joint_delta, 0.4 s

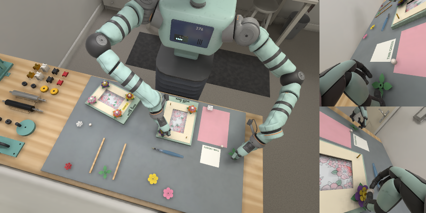R joints 97 41 -107 102 -138 36 -126, 488 -13 57, 0 0 -100, 71 70 0, 4, tips 14 26 91, 16 47 93, 5 38 52. L joints 27 66 -27 95 93 -60 0, 499 346 31, 0 0 -100, -81 58 0, 21, tips 14 -16 91, 13 -63 92, 5 -37 62. Torso joints 278. Base. Camera 812 14 911, -46 -8 -88, -24 97 4

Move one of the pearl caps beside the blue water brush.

R499503499501500498499496t501511495i501490493m500500501 L501499499501498500503501t500500500i500500500m500500499 B500500500
